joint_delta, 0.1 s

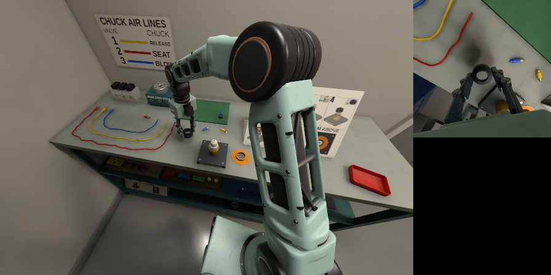R joints -36 36 18 84 -12 63 -4, 401 410 69, 0 -1 -100, 87 -49 1, 53. Torso joints 315. Base. Camera -7 162 567, 61 22 -76, 34 -94 0

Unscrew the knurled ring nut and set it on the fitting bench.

R469514453517527455684486 B500500500
